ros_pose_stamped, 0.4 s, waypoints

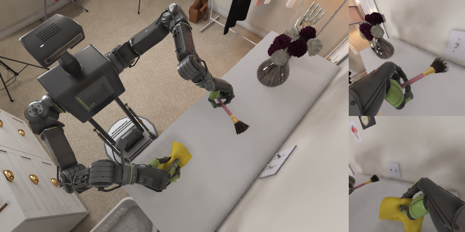R 608 21 119, 5 74 -67, 97 12 21, 8, tips 18 27 124, 24 48 125, 7 52 125, -10 43 56, -22 42 51. L 581 315 93, 41 -17 -90, -40 -92 0, 1, tips 19 -34 106, 19 -56 108, 6 -45 62, -10 -43 56, -22 -41 51. Camera 698 -44 723, -32 28 -90, 71 70 -3
right_pose: {position: {x: 0.6078, y: 0.0213, z: 0.1190}, orientation: {x: -0.571, y: -0.713, z: -0.334, w: 0.232}}
right_gripper: {position: 0.0084}
right_thumb: {thumb_x: 0.0176, thumb_y: 0.0265, thumb_z: 0.1241}
right_index: {index_x: 0.0239, index_y: 0.0480, index_z: 0.1250}
right_middle: {middle_x: 0.0066, middle_y: 0.0518, middle_z: 0.1249}
right_ring: {ring_x: -0.0105, ring_y: 0.0431, ring_z: 0.0560}
right_little: {little_x: -0.0219, little_y: 0.0415, little_z: 0.0509}
left_pose: {position: {x: 0.5809, y: 0.3152, z: 0.0933}, orientation: {x: 0.953, y: -0.197, z: 0.224, w: 0.044}}
left_gripper: {position: 0.0012}
left_thumb: {thumb_x: 0.0189, thumb_y: -0.0339, thumb_z: 0.1061}
left_index: {index_x: 0.0187, index_y: -0.0555, index_z: 0.1075}
left_middle: {middle_x: 0.0064, middle_y: -0.0448, middle_z: 0.0625}
left_ring: {ring_x: -0.0099, ring_y: -0.0433, ring_z: 0.0558}
left_little: {little_x: -0.0217, little_y: -0.0414, little_z: 0.0511}

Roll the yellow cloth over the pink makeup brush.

right_pose: {position: {x: 0.5575, y: 0.0646, z: 0.1904}, orientation: {x: -0.490, y: -0.744, z: -0.401, w: 0.215}}
right_gripper: {position: 0.0000}
right_thumb: {thumb_x: 0.0188, thumb_y: 0.0574, thumb_z: 0.1130}
right_index: {index_x: 0.0184, index_y: 0.0329, index_z: 0.1176}
right_middle: {middle_x: 0.0045, middle_y: 0.0375, middle_z: 0.1178}
right_ring: {ring_x: -0.0103, ring_y: 0.0430, ring_z: 0.0557}
right_little: {little_x: -0.0214, little_y: 0.0415, little_z: 0.0509}
left_pose: {position: {x: 0.5367, y: 0.2578, z: 0.1042}, orientation: {x: 0.914, y: -0.335, z: 0.214, w: 0.080}}
left_gripper: {position: 0.0000}
left_thumb: {thumb_x: 0.0208, thumb_y: -0.0466, thumb_z: 0.1000}
left_index: {index_x: 0.0225, index_y: -0.0404, index_z: 0.0964}
left_middle: {middle_x: 0.0064, middle_y: -0.0448, middle_z: 0.0624}
left_ring: {ring_x: -0.0100, ring_y: -0.0435, ring_z: 0.0556}
left_little: {little_x: -0.0210, little_y: -0.0406, little_z: 0.0519}
